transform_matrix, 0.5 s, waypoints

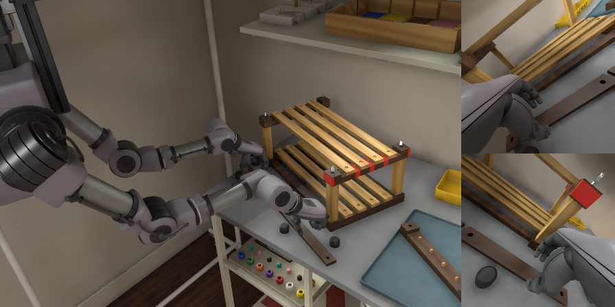R 646 -161 45, 4 3 -100, 100 -1 4, 42, tips 15 18 124, 23 75 126, 5 75 126, -11 40 66, -27 38 59. L 644 178 43, 4 -5 -100, -100 0 -4, 43, tips 15 -17 124, 23 -75 125, 5 -75 125, -11 -40 66, -27 -37 59. Base. Camera 137 -962 924, 29 79 -54, 91 -41 -11
right matrix: 0.005 0.999 0.043 0.646 1.000 -0.007 0.031 -0.161 0.031 0.043 -0.999 0.045; gripper: 0.042; thumb: 0.015 0.018 0.124; index: 0.023 0.075 0.126; middle: 0.005 0.075 0.126; ring: -0.011 0.040 0.066; little: -0.027 0.038 0.059
left matrix: -0.004 -0.999 0.037 0.644 -0.999 0.002 -0.046 0.178 0.046 -0.037 -0.998 0.043; gripper: 0.043; thumb: 0.015 -0.017 0.124; index: 0.023 -0.075 0.125; middle: 0.005 -0.075 0.125; ring: -0.011 -0.040 0.066; little: -0.027 -0.037 0.059
base: 0.000 0.000 0.000

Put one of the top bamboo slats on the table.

right matrix: 0.005 0.999 0.042 0.646 1.000 -0.006 0.030 -0.161 0.030 0.042 -0.999 0.051; little: -0.027 0.038 0.060
left matrix: -0.003 -0.999 0.036 0.644 -0.999 0.002 -0.046 0.178 0.046 -0.036 -0.998 0.049; gripper: 0.050; thumb: 0.015 -0.011 0.125; index: 0.024 -0.084 0.127; middle: 0.005 -0.080 0.126; ring: -0.011 -0.040 0.072; little: -0.027 -0.037 0.062
